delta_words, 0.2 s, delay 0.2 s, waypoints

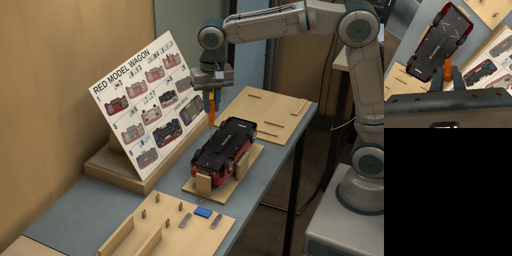R 42 764 1212, -1 100 1, -97 -1 -25, 17. Camera 983, -1 57 82, 100 2 0

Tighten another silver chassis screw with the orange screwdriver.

R right 1 down 2 tipnear 1 cw 57 close 17
